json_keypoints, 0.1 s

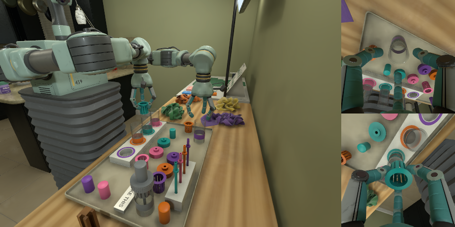R 368 54 183, 0 -1 -100, -99 -10 0, 34, tips 0 -24 146, 22 13 146, -22 13 146. L 622 120 148, 0 0 -100, 83 -56 0, 66, tips 0 41 146, 36 -21 147, -35 -20 147. Base. Camera 739 -537 431, -35 85 -39, 93 37 -2
{"right": {"points": [367.7, 54.5, 303.4, 394.6, 56.5, 183.4, 340.9, 51.0, 183.4], "thumb": [0.0, -24.2, 146.3], "index": [22.3, 12.6, 146.2], "middle": [-21.8, 12.7, 146.3]}, "left": {"points": [621.6, 119.4, 268.3, 657.4, 95.6, 148.4, 586.2, 143.4, 148.3], "thumb": [0.0, 40.9, 146.5], "index": [35.8, -20.6, 146.9], "middle": [-34.9, -20.5, 146.5]}, "base": [0.0, 0.0, 0.000]}

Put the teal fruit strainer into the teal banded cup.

{"right": {"points": [365.7, 71.5, 290.9, 385.4, 73.4, 171.0, 346.3, 69.4, 170.9], "thumb": [0.0, -14.0, 142.4], "index": [9.0, 5.3, 140.1], "middle": [-8.6, 4.4, 140.2]}, "left": {"points": [621.6, 119.0, 268.5, 657.4, 95.4, 148.5, 586.2, 143.3, 148.5], "thumb": [0.0, 40.6, 146.4], "index": [35.9, -20.6, 146.8], "middle": [-35.3, -20.8, 146.5]}, "base": [-0.2, 0.1, 0.000]}
